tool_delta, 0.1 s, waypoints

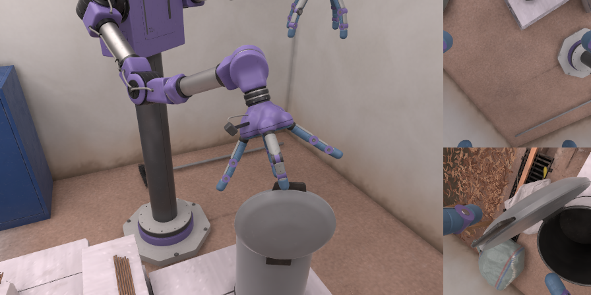R 136 443 616, 28 86 -42, 7 42 91, 119, tips 0 -69 179, 143 0 160, 0 70 179, -143 0 160. L 306 192 1099, 0 100 0, -81 0 -59, 195, tips 0 110 179, 110 0 179, 0 -110 179, -110 0 179. Camera 1447, 0 51 86, 100 1 0

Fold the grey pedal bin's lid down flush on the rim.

R510528530502497501499t500500501i503500497m500500500r496500496 L500500500500500500500
